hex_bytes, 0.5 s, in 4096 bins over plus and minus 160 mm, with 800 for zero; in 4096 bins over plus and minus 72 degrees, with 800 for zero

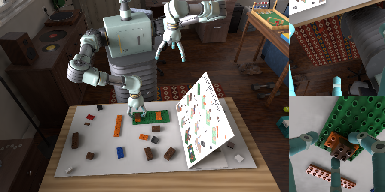R -90 861 766, -1 100 0, 6 0 -100, 56, tips 0 -43 146, 29 13 149, -31 14 150. L 118 553 918, 0 100 0, -96 0 -27, 142, tips 0 82 147, 71 -41 147, -71 -41 147. Base. Camera 906, -4 68 73, 100 5 0

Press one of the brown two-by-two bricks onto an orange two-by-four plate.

80080080080080080086280080080082F8357F37F28207F2800800800800800800000800800800800800800800800800800800800
